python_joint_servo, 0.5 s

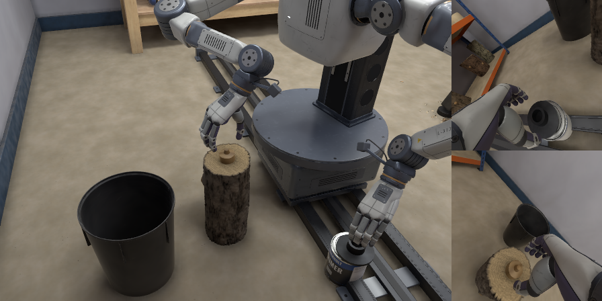R joints 72 10 -100 114 -143 97 -74, 409 59 361, -6 -2 -100, 100 0 -6, 65, tips 15 8 124, 21 87 126, 4 87 125, -12 88 122, -27 89 109. L joints -8 87 -77 127 -38 -57 130, 195 386 209, 0 0 -100, -97 -26 0, 76, tips 15 -1 124, 21 -92 125, 4 -92 125, -12 -93 122, -27 -93 108. Torso joints 199. Camera 828 732 941, -42 -67 -61, -85 52 1
right.servo_j([1.261, 0.167, -1.743, 1.991, -2.494, 1.685, -1.294])
right.gripper.move(0.065)
right.move_thumb(0.015, 0.008, 0.124)
right.move_index(0.021, 0.087, 0.126)
right.move_middle(0.004, 0.087, 0.125)
right.move_ring(-0.012, 0.088, 0.122)
right.move_little(-0.027, 0.089, 0.109)
left.servo_j([-0.146, 1.519, -1.349, 2.218, -0.667, -0.991, 2.272])
left.gripper.move(0.076)
left.move_thumb(0.015, -0.001, 0.124)
left.move_index(0.021, -0.092, 0.125)
left.move_middle(0.004, -0.092, 0.125)
left.move_ring(-0.012, -0.093, 0.122)
left.move_little(-0.027, -0.093, 0.108)
torso.move(0.199)

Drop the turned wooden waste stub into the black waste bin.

right.servo_j([1.199, 0.164, -1.821, 1.926, -2.568, 1.610, -1.274])
right.gripper.move(0.048)
right.move_thumb(0.015, 0.016, 0.124)
right.move_index(0.021, 0.079, 0.126)
right.move_middle(0.004, 0.077, 0.125)
right.move_ring(-0.012, 0.079, 0.122)
right.move_little(-0.027, 0.078, 0.109)
left.move_index(0.021, -0.093, 0.125)
left.move_ring(-0.013, -0.093, 0.122)
left.move_little(-0.028, -0.094, 0.108)
